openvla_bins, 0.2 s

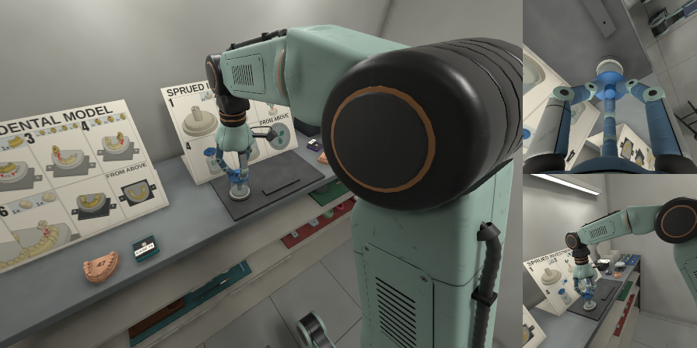R -65 -8 565, -1 76 65, -54 55 -64, 22, tips 0 -19 146, 16 9 146, -16 9 147. Base. Camera 462, 0 -75 -66

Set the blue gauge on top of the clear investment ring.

128 128 128 128 128 128 47 128 128 128 128 129 128 127 129 128 128 128 128
